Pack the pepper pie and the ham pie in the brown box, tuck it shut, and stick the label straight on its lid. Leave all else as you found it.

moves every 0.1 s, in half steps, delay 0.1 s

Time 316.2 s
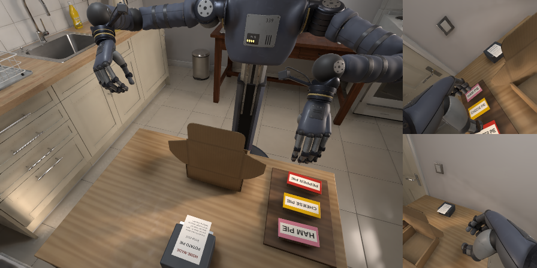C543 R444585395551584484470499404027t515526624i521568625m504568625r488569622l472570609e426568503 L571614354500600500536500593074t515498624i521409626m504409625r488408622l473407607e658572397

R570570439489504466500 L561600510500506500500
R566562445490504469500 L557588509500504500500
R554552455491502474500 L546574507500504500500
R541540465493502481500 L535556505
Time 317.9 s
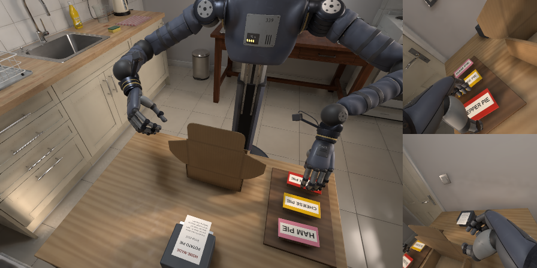C543 R467605375577557473467500406027t515526624i521568625m504568625r488569622l472570609e434594490 L590653357500600500541500591074t515498624i521409626m504409625r488408622l473407607e672582411

L502546501
L501532503t500495500i500504500m500505500r500505500l500511502
L499520502e495502497
L500510500t500495500i500504500m500505500r500505500e496498495
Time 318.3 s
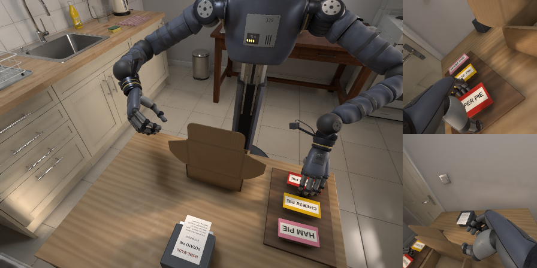C543 R467605375577557473467500406027t515526624i521568625m504568625r488569622l472570609e434594490 L590662358500600500541500591070t515496624i521411626m504411625r488410622l472413609e670587412

Lt500495500i500504500m500505500r500505500l500506500
Lt500495500i500504500m500505500r500505500l500505500
Lt500495500i500504500m500505500r500505500l500499500
Lt500495500i500504500m500505500r500505500l500498500
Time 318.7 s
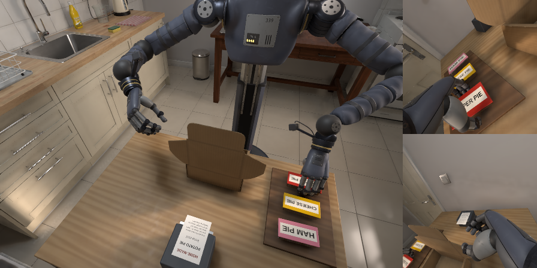C543 R467605375577557473467500406027t515526624i521568625m504568625r488569622l472570609e434594490 L590663358500600500541500591059t515490624i521416626m504417625r488416622l472420609e670587411

Lt500496500i500505500m500505500r500505500
Lt500496500i500505500m500505500r500505500
Lt500496500i500505500m500502500r500505500
Lt500501500i500501500m500499500r500505500
